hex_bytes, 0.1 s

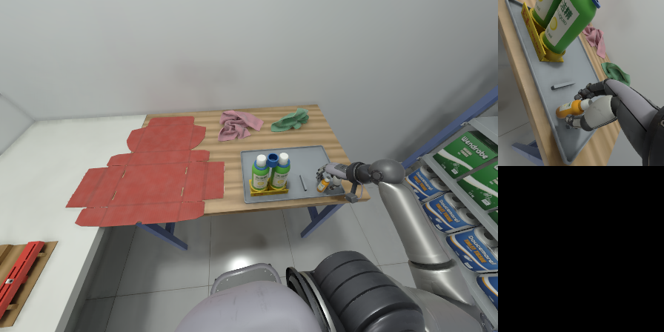R 270 514 300, 0 100 0, -53 0 85, 29, tips 13 18 104, 20 60 105, 6 58 106, -8 34 55. Base. Camera 573, 0 81 59, 100 0 0

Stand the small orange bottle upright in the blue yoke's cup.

800800800800800800C0C80080E8008017EE8008007EB7FA800800800800800800
